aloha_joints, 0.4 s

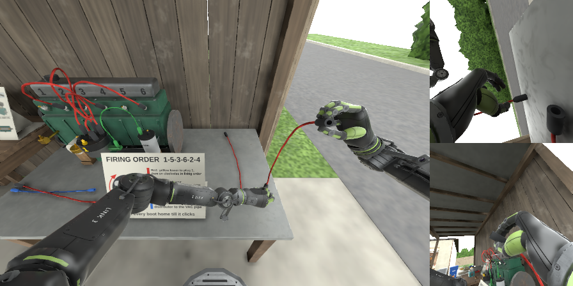R joints 34 78 -40 100 29 66 105, 398 -267 486, -12 99 4, 50 2 87, 14, tips 15 32 124, 23 61 125, 7 61 125, -10 43 56, -22 42 51. L joints 62 5 -110 76 -72 -10 70, 449 -218 76, 72 -52 -45, 55 83 -8, 34, tips 15 -22 125, 24 -71 126, 6 -71 125, -10 -40 66, -21 -39 60. Torso joints 400. Base. Head 0 41. Camera 107 -3 677, 75 0 -66, 0 -100 0
[1.085, 0.081, -1.912, 1.332, -1.254, -0.176, 1.229, 0.36, 0.015, -0.022, 0.125, 0.024, -0.071, 0.126, 0.006, -0.071, 0.125, -0.010, -0.040, 0.066, -0.021, -0.039, 0.060, 0.592, 1.365, -0.691, 1.746, 0.500, 1.155, 1.830, 0.15, 0.015, 0.032, 0.124, 0.023, 0.061, 0.125, 0.007, 0.061, 0.125, -0.010, 0.043, 0.056, -0.022, 0.042, 0.051, 0.400, 0.000, 0.000, 0.000, 0.000, 0.720]

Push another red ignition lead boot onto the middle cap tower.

[1.082, -0.123, -1.944, 1.009, -1.112, -0.062, 1.193, 0.36, 0.015, -0.022, 0.125, 0.024, -0.071, 0.126, 0.006, -0.072, 0.125, -0.010, -0.040, 0.066, -0.021, -0.039, 0.059, 0.592, 1.365, -0.690, 1.749, 0.499, 1.152, 1.829, 0.00, 0.016, 0.052, 0.117, 0.022, 0.051, 0.121, 0.006, 0.052, 0.121, -0.010, 0.043, 0.056, -0.021, 0.041, 0.051, 0.400, 0.000, 0.000, 0.000, 0.000, 0.721]
